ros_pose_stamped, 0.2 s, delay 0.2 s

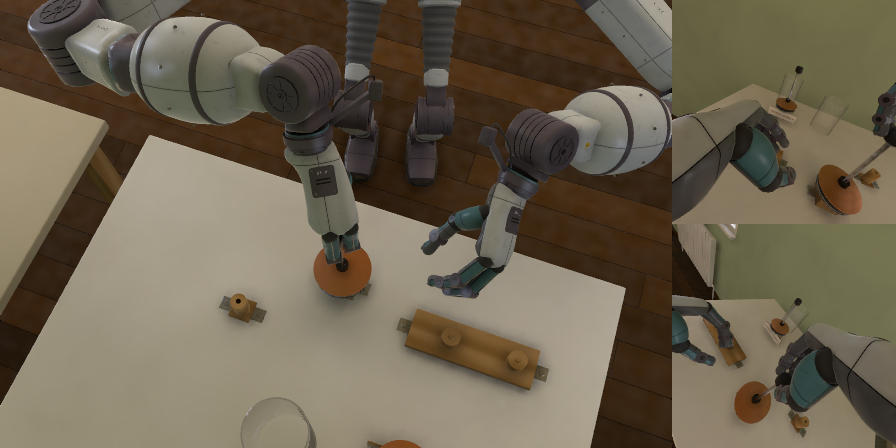R 737 -61 1054, 0 0 -100, 96 27 -1, 16, tips 21 38 153, 33 75 154, 8 74 155. L 735 96 951, 22 -72 -66, -96 -29 -1, 36, tips 21 -29 153, 30 -86 154, 6 -86 154. Base. Camera 1139 17 2011, -40 -8 -92, -11 99 -4
right_pose: {position: {x: 0.7373, y: -0.0612, z: 1.0537}, orientation: {x: -0.605, y: -0.796, z: 0.002, w: 0.001}}
right_gripper: {position: 0.0163}
right_thumb: {thumb_x: 0.0210, thumb_y: 0.0380, thumb_z: 0.1527}
right_index: {index_x: 0.0332, index_y: 0.0754, index_z: 0.1544}
right_middle: {middle_x: 0.0080, middle_y: 0.0741, middle_z: 0.1547}
left_pose: {position: {x: 0.7354, y: 0.0956, z: 0.9513}, orientation: {x: 0.730, y: -0.545, z: 0.333, w: 0.243}}
left_gripper: {position: 0.0364}
left_thumb: {thumb_x: 0.0213, thumb_y: -0.0294, thumb_z: 0.1530}
left_index: {index_x: 0.0297, index_y: -0.0859, index_z: 0.1543}
left_middle: {middle_x: 0.0056, middle_y: -0.0864, middle_z: 0.1545}
base: {forward: 0.0000, left: 0.0000, turn_left: 0.000}

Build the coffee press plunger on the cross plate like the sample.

right_pose: {position: {x: 0.7374, y: -0.0613, z: 1.0498}, orientation: {x: -0.605, y: -0.796, z: 0.002, w: 0.001}}
right_gripper: {position: 0.0016}
right_thumb: {thumb_x: 0.0227, thumb_y: 0.0700, thumb_z: 0.1408}
right_index: {index_x: 0.0306, index_y: 0.0584, index_z: 0.1479}
right_middle: {middle_x: 0.0076, middle_y: 0.0571, middle_z: 0.1462}
left_thumb: {thumb_x: 0.0212, thumb_y: -0.0301, thumb_z: 0.1525}
left_index: {index_x: 0.0302, index_y: -0.0861, index_z: 0.1544}
left_middle: {middle_x: 0.0057, middle_y: -0.0864, middle_z: 0.1544}
base: {forward: -0.0002, left: 0.0000, turn_left: 0.000}
